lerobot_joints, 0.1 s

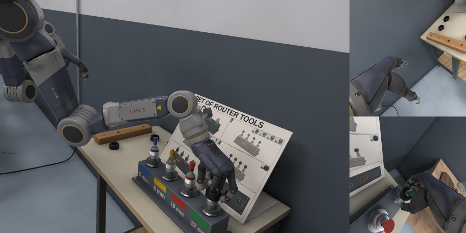R joints 21 29 28 82 -27 -74 20, 437 -563 133, -1 1 -100, 35 -94 -1, 47, tips 15 16 124, 24 77 125, 6 78 126, -10 40 63, -21 40 55. L joints 19 15 24 120 25 -109 -41, 383 339 219, 0 0 -100, -98 19 0, 96, tips 15 12 123, 21 -106 124, 4 -106 125, -13 -107 122, -28 -104 102. Torso joints 680. Base. Camera -28 -929 529, 61 72 -34, 78 -61 11
{"right_j1.pos": 20.6, "right_j2.pos": 29.5, "right_j3.pos": 27.7, "right_j4.pos": 82.0, "right_j5.pos": -26.6, "right_j6.pos": -73.8, "right_j7.pos": 19.7, "right_grip.pos": 49, "right_thumb_x.pos": 15.2, "right_thumb_y.pos": 16.0, "right_thumb_z.pos": 124.3, "right_index_x.pos": 24.2, "right_index_y.pos": 77.5, "right_index_z.pos": 125.5, "right_middle_x.pos": 6.3, "right_middle_y.pos": 77.7, "right_middle_z.pos": 125.5, "right_ring_x.pos": -10.0, "right_ring_y.pos": 39.8, "right_ring_z.pos": 62.9, "right_little_x.pos": -21.5, "right_little_y.pos": 39.9, "right_little_z.pos": 55.3, "left_j1.pos": 19.3, "left_j2.pos": 14.9, "left_j3.pos": 24.0, "left_j4.pos": 120.1, "left_j5.pos": 25.1, "left_j6.pos": -109.1, "left_j7.pos": -41.2, "left_grip.pos": 100, "left_thumb_x.pos": 15.0, "left_thumb_y.pos": 12.0, "left_thumb_z.pos": 123.1, "left_index_x.pos": 21.1, "left_index_y.pos": -105.7, "left_index_z.pos": 124.2, "left_middle_x.pos": 4.0, "left_middle_y.pos": -106.2, "left_middle_z.pos": 125.3, "left_ring_x.pos": -12.5, "left_ring_y.pos": -106.9, "left_ring_z.pos": 121.5, "left_little_x.pos": -28.1, "left_little_y.pos": -104.4, "left_little_z.pos": 102.2, "t1.pos": 680.1, "forward.pos": 0.0, "left.pos": 0.0, "turn_left.pos": 0.0}

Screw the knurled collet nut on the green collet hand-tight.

{"right_j1.pos": 28.3, "right_j2.pos": 28.3, "right_j3.pos": 27.1, "right_j4.pos": 83.4, "right_j5.pos": -4.9, "right_j6.pos": -72.6, "right_j7.pos": -13.1, "right_grip.pos": 49, "right_thumb_x.pos": 15.2, "right_thumb_y.pos": 15.8, "right_thumb_z.pos": 124.3, "right_index_x.pos": 24.2, "right_index_y.pos": 77.6, "right_index_z.pos": 125.5, "right_middle_x.pos": 6.3, "right_middle_y.pos": 77.8, "right_middle_z.pos": 125.5, "right_ring_x.pos": -10.0, "right_ring_y.pos": 39.8, "right_ring_z.pos": 64.9, "right_little_x.pos": -21.4, "right_little_y.pos": 39.9, "right_little_z.pos": 57.3, "left_j1.pos": 19.3, "left_j2.pos": 14.9, "left_j3.pos": 24.0, "left_j4.pos": 120.1, "left_j5.pos": 25.1, "left_j6.pos": -109.0, "left_j7.pos": -41.2, "left_grip.pos": 100, "left_thumb_x.pos": 15.0, "left_thumb_y.pos": 12.0, "left_thumb_z.pos": 123.1, "left_index_x.pos": 21.1, "left_index_y.pos": -105.6, "left_index_z.pos": 124.2, "left_middle_x.pos": 4.0, "left_middle_y.pos": -106.2, "left_middle_z.pos": 125.3, "left_ring_x.pos": -12.6, "left_ring_y.pos": -106.9, "left_ring_z.pos": 121.5, "left_little_x.pos": -28.2, "left_little_y.pos": -104.3, "left_little_z.pos": 102.2, "t1.pos": 680.1, "forward.pos": 0.1, "left.pos": 0.0, "turn_left.pos": 0.0}
